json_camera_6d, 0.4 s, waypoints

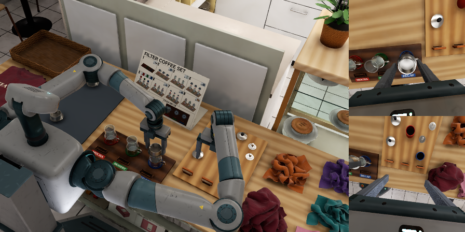R 162 190 1394, -4 68 73, 89 36 -29, 128. L -87 152 1564, -3 68 73, 89 35 -29, 72. Base. Camera 1381, 3 -68 -73
{"right": {"position": [0.162, 0.190, 1.394], "rotation": [0.463, -0.636, 0.617, 0.885, 0.362, -0.292], "gripper": 0.128}, "left": {"position": [-0.087, 0.152, 1.564], "rotation": [0.460, -0.642, 0.614, 0.888, 0.354, -0.294], "gripper": 0.072}, "base": [0.000, 0.000, 0.000]}

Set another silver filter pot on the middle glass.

{"right": {"position": [0.162, 0.190, 1.394], "rotation": [0.464, -0.637, 0.616, 0.885, 0.361, -0.292], "gripper": 0.128}, "left": {"position": [-0.095, 0.118, 1.534], "rotation": [0.460, -0.641, 0.614, 0.888, 0.354, -0.294], "gripper": 0.072}, "base": [0.000, 0.000, 0.000]}
